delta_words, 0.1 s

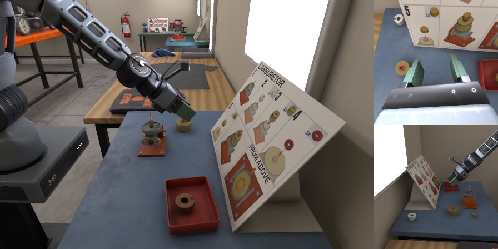R -2 282 598, 73 67 13, 24 -7 -97, 59. Camera 427, 0 48 88, 100 0 0

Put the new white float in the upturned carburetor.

R right 10 down 2 away 53 tipnear 1 ccw 2 tipleft 1
